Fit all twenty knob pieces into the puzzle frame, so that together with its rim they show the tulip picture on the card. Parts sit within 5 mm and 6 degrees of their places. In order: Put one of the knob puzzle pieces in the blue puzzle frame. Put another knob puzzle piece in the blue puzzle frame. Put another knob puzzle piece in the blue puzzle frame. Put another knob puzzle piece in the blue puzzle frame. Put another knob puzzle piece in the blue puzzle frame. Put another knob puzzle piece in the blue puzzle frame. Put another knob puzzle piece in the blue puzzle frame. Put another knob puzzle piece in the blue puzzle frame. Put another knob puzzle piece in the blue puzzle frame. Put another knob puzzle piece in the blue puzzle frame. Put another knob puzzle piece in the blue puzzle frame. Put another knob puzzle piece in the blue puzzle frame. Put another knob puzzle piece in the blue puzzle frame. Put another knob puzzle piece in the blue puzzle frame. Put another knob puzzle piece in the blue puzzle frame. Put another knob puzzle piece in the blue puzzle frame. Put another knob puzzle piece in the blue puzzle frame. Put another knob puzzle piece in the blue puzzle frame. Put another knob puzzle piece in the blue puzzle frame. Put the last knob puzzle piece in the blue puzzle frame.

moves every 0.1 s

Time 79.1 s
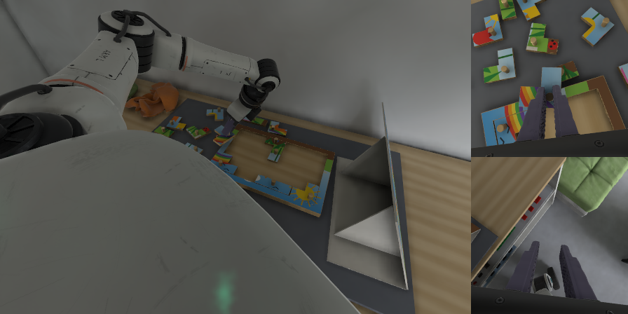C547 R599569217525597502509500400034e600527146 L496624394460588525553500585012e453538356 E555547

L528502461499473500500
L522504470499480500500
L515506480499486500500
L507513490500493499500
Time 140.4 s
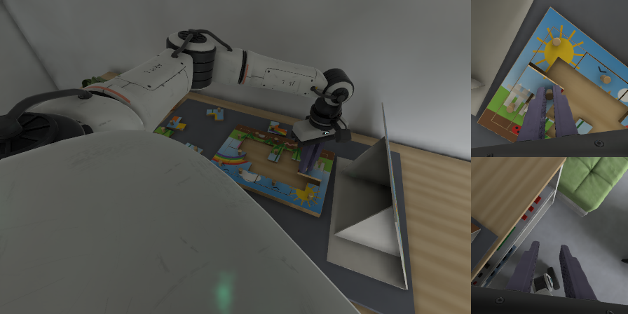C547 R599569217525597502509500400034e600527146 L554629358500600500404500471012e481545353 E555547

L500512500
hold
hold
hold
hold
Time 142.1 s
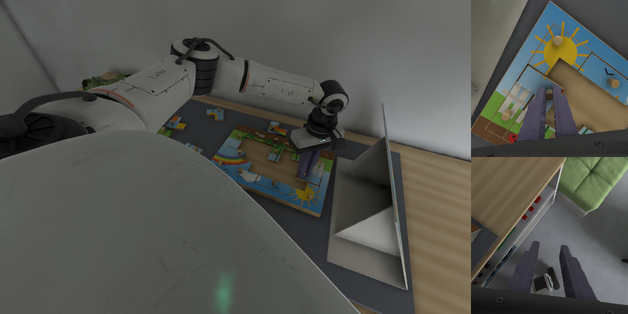C547 R599569217525597502509500400034e600526146 L554635358500600500404500471012e482548353 E555547

hold
hold
L500500500500500500510
L500500500500500500509
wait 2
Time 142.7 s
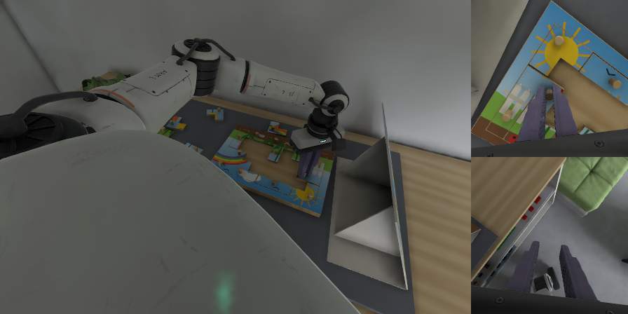C547 R599569217525597502509500400034e600527146 L555635358500600500404500471015e482548353 E555547

hold
hold
hold
L500493500
L500484500
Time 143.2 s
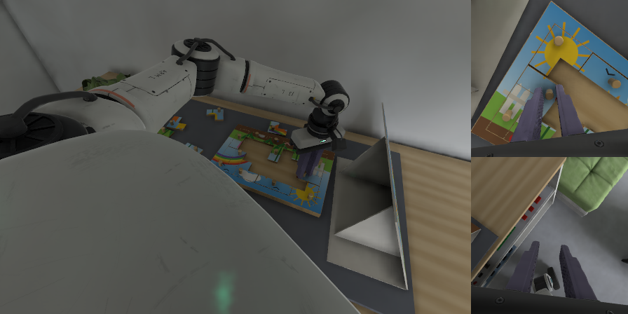C547 R599569217525597502509500400034e600526146 L555634358500600500404500471021e482547353 E555547

L493482501500499500500
L484485503500497500513
L470490505500496500500
L456492507500494500500
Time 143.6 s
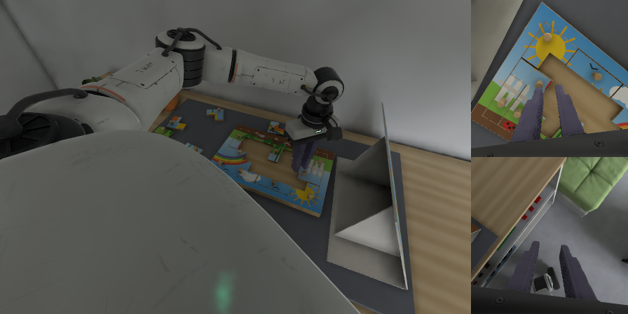C547 R599569217525597502509500400034e600526146 L547627359500600500406500467021e473544355 E555547

L446495509500492500500
L441498510500492501500
L438501509499492501500
L438501509499492501500
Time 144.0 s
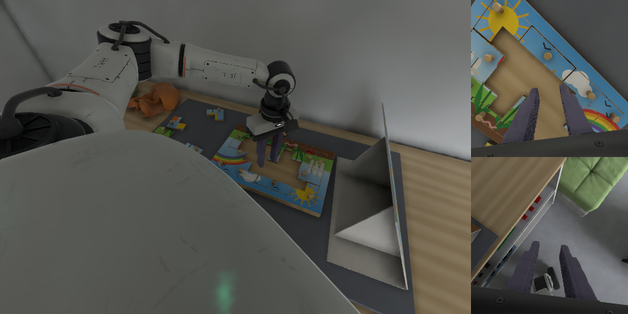C547 R599569217525597502509500400034e600527146 L522626364501600500410501456034e448542355 E555547

L438500509500492501500
L439500510500491501500
L439500510499491500500
L438500509499492500500
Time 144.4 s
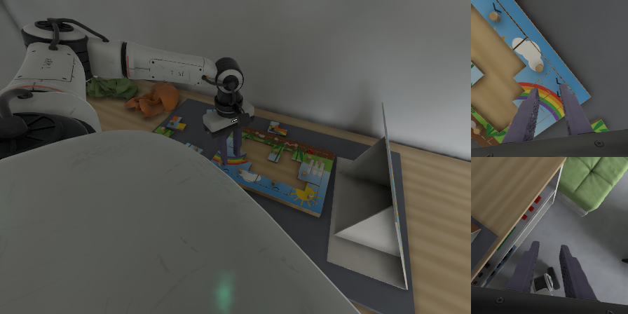C547 R599569217525597502509500400034e600527146 L494626368501600500417501444034e425538346 E555547

L438501509500492501500
L439500510500491501500e463494471
L439500510499491501500e465496470
L438500510500492501500
